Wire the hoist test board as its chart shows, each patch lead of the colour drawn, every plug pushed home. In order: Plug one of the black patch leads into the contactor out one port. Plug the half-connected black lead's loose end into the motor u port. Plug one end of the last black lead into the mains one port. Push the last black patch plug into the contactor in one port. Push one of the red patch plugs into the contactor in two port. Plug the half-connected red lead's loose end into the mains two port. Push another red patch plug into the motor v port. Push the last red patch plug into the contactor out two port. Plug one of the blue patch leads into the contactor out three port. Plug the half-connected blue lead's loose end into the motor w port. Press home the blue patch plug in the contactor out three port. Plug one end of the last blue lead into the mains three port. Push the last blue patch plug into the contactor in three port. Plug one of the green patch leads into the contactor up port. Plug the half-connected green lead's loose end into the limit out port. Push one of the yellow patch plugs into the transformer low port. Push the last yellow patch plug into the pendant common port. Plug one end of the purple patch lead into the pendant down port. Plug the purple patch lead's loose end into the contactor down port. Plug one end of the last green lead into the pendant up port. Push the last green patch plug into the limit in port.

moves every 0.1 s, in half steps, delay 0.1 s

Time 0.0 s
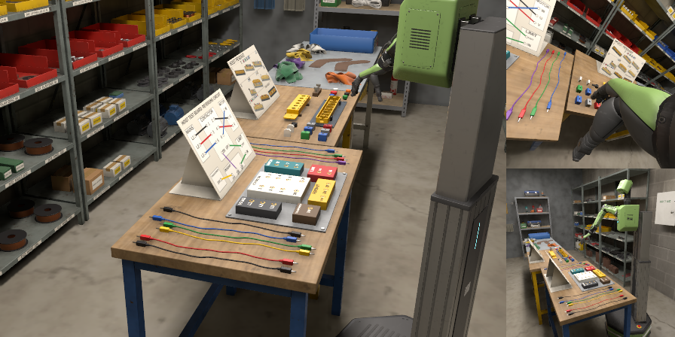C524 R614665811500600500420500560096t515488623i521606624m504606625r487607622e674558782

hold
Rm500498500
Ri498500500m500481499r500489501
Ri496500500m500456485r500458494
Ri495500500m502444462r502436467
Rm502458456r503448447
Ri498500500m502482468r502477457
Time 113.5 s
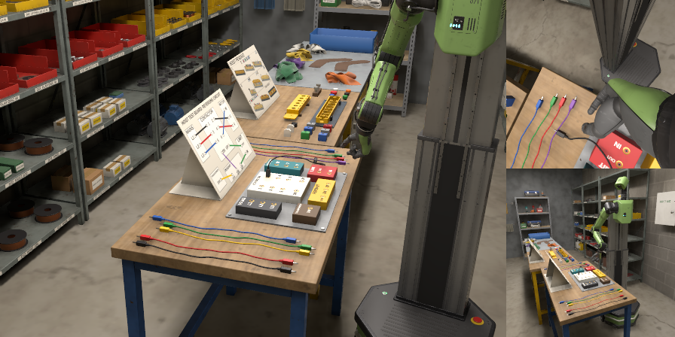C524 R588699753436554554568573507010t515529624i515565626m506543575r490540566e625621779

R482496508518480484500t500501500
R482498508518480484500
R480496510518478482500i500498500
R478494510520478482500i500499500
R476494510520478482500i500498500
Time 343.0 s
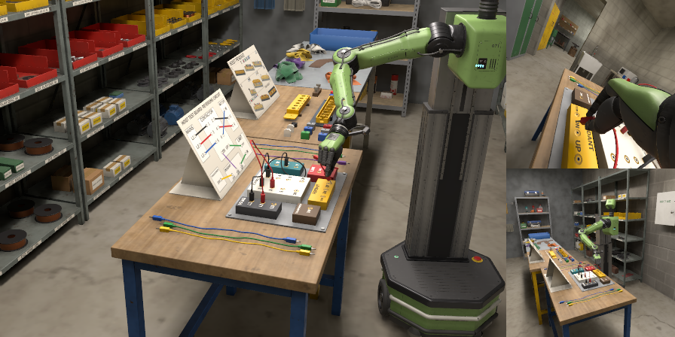C524 R562698698479593468446462425001t510535625i516557626m506545562r490544555e589630798

R434476508506530523500t504515496i502487495
R437474511507530521500t504516495i501486495
R439474515510532520500t504515496i501487496
R443476521512532517500
R446476525511534514500t505516495i503486495
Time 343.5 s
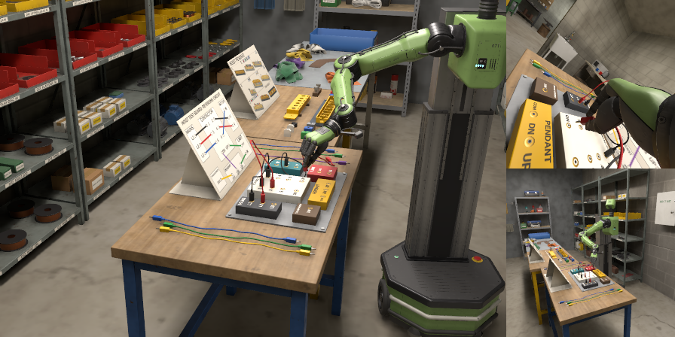C524 R545692702456588485434457438001t509535625i516557626m506545562r490544555e592637795

R450474529514534511500t504514496
R457478533515534510500t504515495i502485494
R464480538517534506500t504518494i501484493
R471484541516534503500t505516495i501487495
R480486541518534500500t506515496i502488496
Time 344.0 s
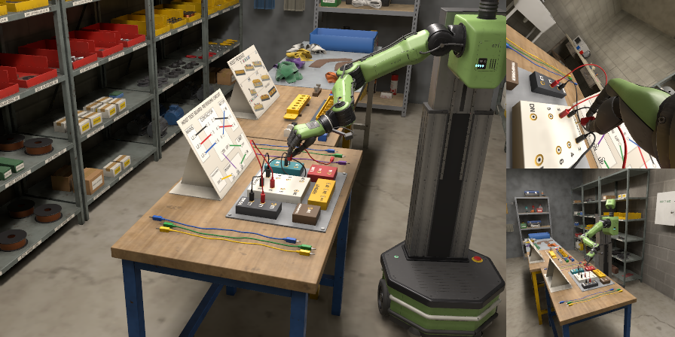C524 R534687712449585512421459455000t508535625i516556626m506545562r490544555e594642790

R488490543520532496500t506516495i502487495
R496492540519532494500
R502496541520530492500t505514496i502487496
R510496538520530487500t506516495i503485494
R517500537520528485500t505514496i502487495
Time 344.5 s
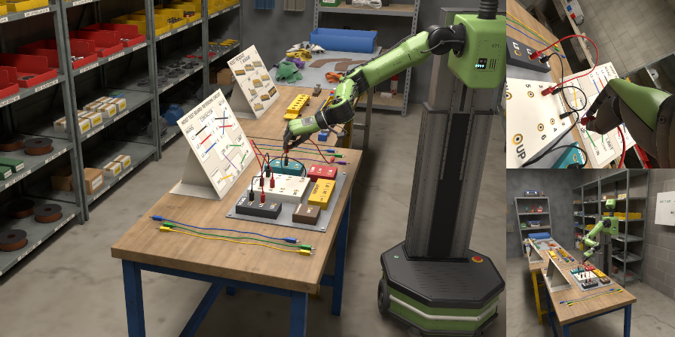C524 R534686723463584539408472473000t508536624i516557626m506545562r490544555e596646783

R524502534520526483500t506516495i503485494
R528504534520524483500t505514496i501488496
R530510530518524482500
R528518529515520483500
R518534531512514490500i502486495
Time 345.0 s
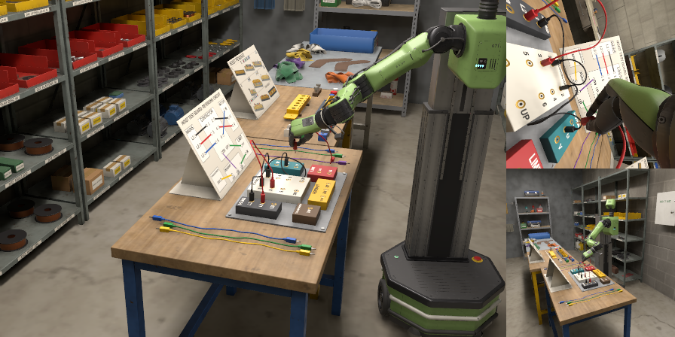C524 R542688732486580558401490491000t508536624i516557626m506545562r490544555e599650776

R508544533506510496500
R503548530503506499500
R504544524503504499500
R505536518501504498500
R505526513
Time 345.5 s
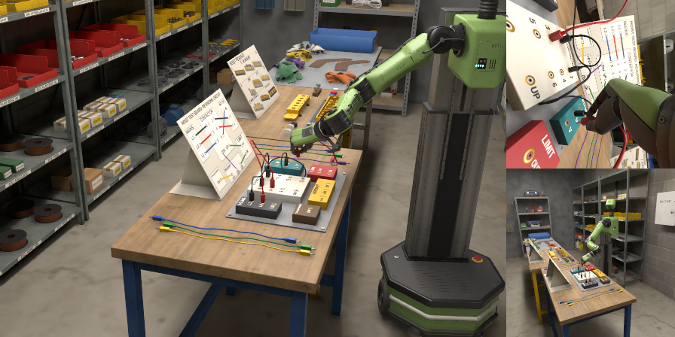C524 R543699739492578562400492497000t508536624i516557626m506545562r490544555e601653778

R503514508500502500500
hold
hold
hold
R498496499499496502500
R495494497498494504500
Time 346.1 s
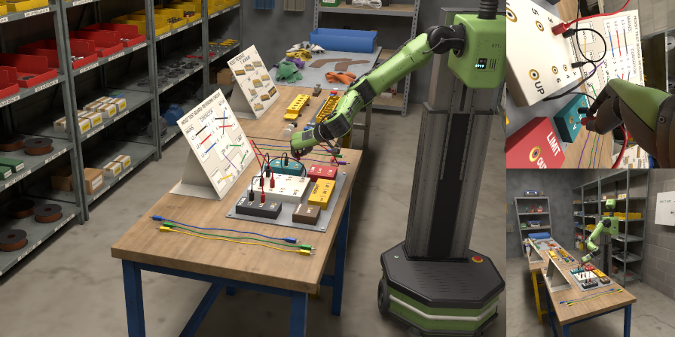C524 R543701740492578562400492497000t508536624i516557626m506545562r490544555e602654779

R493492496498492504500
R494492495498492504500
R494490495499490506500
R491490496499488506500
R490488493499486506500
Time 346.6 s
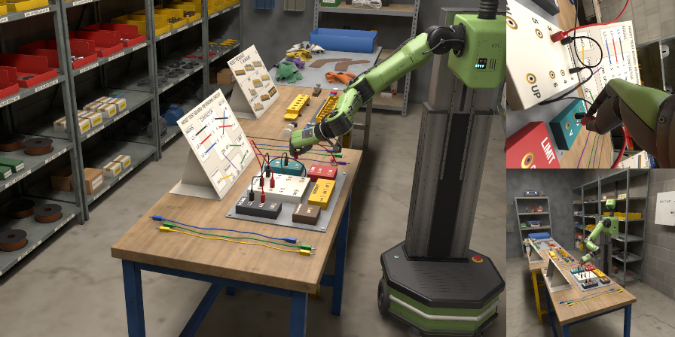C524 R541699739483578560402487489000t508536624i516557626m506545562r490544555e600652782

R493488492496484507500
R496488489496484507500
R496488489498482508500
R497490488499482506500
R499490488497480505500
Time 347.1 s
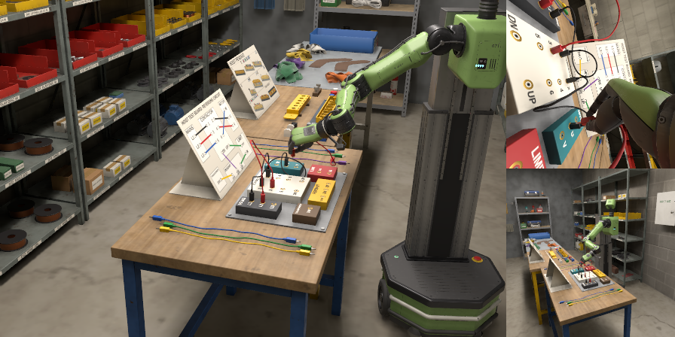C524 R539696736469578555405481474000t508536624i516557626m506545562r490544555e598650787

R502492487496482507500
R504494491497482505500
R506496492498482504500
R508498493498484504500
R512504495499484502500
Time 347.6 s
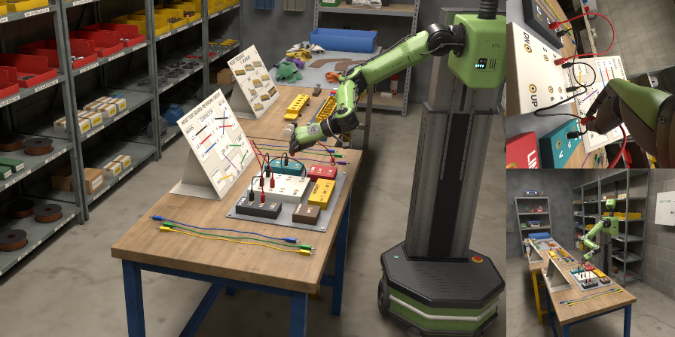C524 R540695733456576548412475459000t508536624i516557626m506545562r490544555e596646792

R512506497499486502500
R513508502500488500500
R513512504500490500500
R512514508501492498500
R508514511503494499500
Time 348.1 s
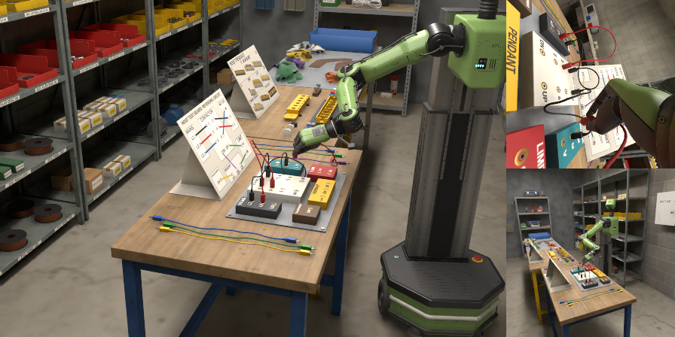C524 R543697734451576543417474450000t508536624i516557626m506545562r490544555e595644796

R506516514t504514496
R506516514501498498500
R506514514
R505512513t508514496i502487495
R504510511
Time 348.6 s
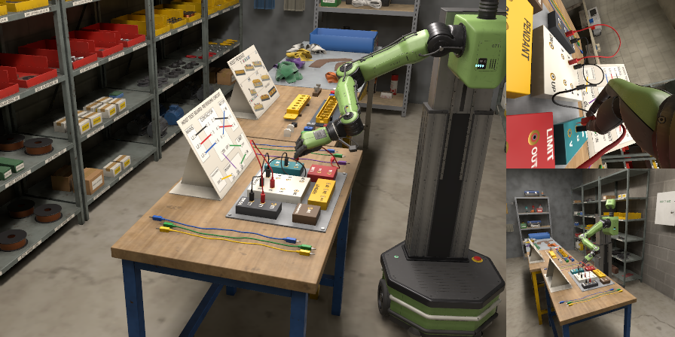C524 R544701737451576543418475449000t508536624i516557626m506545562r490544555e594643799

R504508511
R502506510
R501506507500502500500
R502504505
R502504505
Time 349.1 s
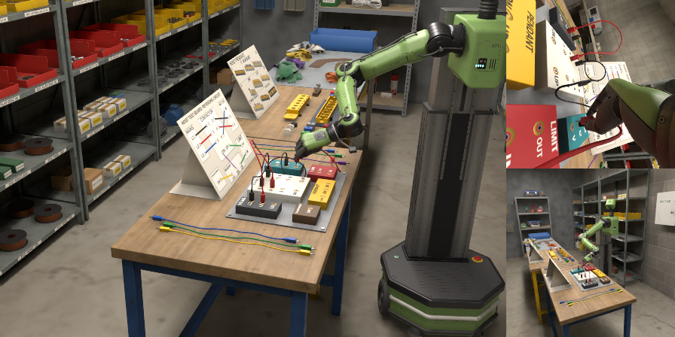C524 R544703740451576543417476449001t511535625i516557626m506545562r490544555e594643800

hold
hold
hold
R500498500500502500500
R497498501
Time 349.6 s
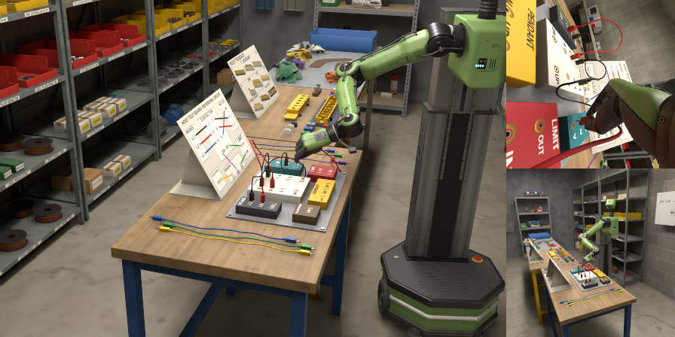C524 R544703740451576543417475450001t511535625i516557626m506545562r490544555e594643800

R497498501500504500500
R496498500500506500500
R496498500500506500500
R496496500500506500500
R496496503500508500500
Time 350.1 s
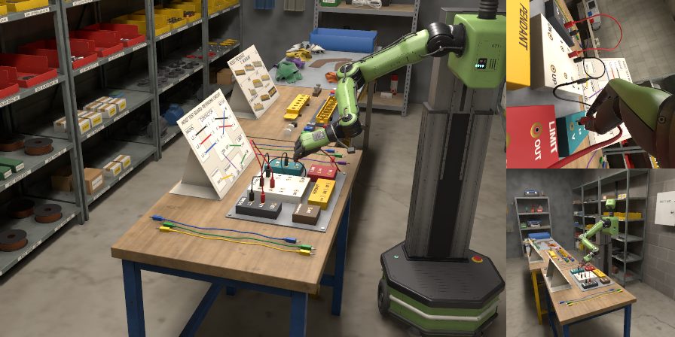C524 R543702740453576546415476454001t511535625i516557626m506545562r490544555e595644799

R496498503500508500500
R495498502500508500500
R495498502500510500500
R495496502500512500500
R496498503500512500500
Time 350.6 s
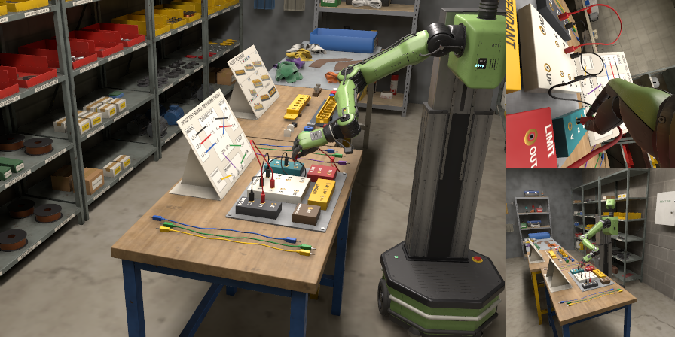C524 R542702741458576550411476461001t511535625i516557626m506545562r490544555e596647797

R497498501501510498500
R497500501501510498500
R498498499499512497500
R500498500499512497500
R502500501502510496500
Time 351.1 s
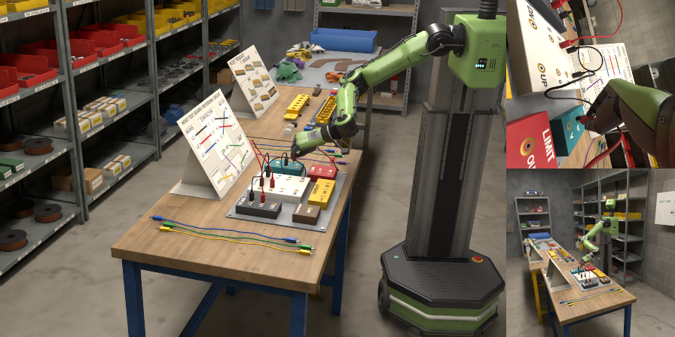C524 R542702741465577553407478471001t511535625i516557626m506545562r490544555e598650793

R502500501502510496500
R502500501500510496500
R503500499499510497500
R504500500500508496500
R504500500502508496500
